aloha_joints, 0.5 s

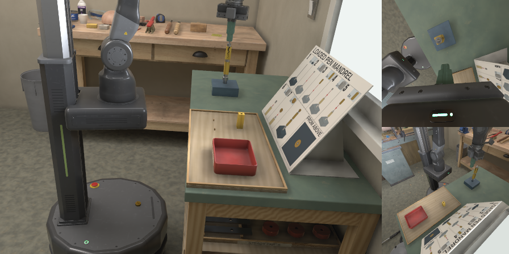R joints -3 18 84 0 78 -59, 487 -39 1084, -1 0 -100, 89 -46 -1, 0. Torso joints 429. Camera 110 -1314 1346, 17 88 -44, 98 -16 6
[-0.061, 0.312, 1.474, 0.000, 1.365, -1.030, 0.00, 0.429]

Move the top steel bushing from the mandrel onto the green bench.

[-0.061, 0.313, 1.471, 0.000, 1.368, -1.030, 0.42, 0.429]
